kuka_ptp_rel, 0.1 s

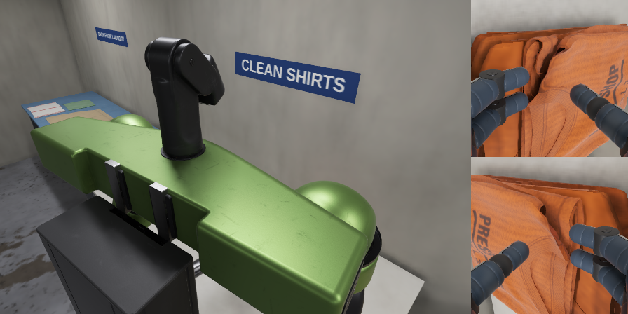R joints -26 -18 112 -55 -25 -124, 515 -87 122, 63 6 -77, -77 -7 -63, 33, tips 0 -26 145, 12 25 147, -12 25 147. L joints -20 -20 113 -52 -23 -127, 514 129 123, 63 -2 -77, 77 -2 63, 34, tips 0 26 145, 12 -25 146, -12 -25 146. Torso joints 691. Base. Camera -230 -293 1017, 70 51 -50, 59 -81 -1

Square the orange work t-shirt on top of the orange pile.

R: GRIP(33.7)
L: PTP_REL {A1 -0.07, A2 0.05, A3 -0.14, A4 -0.29, A5 0.00, A6 0.32}
L: GRIP(34.1)
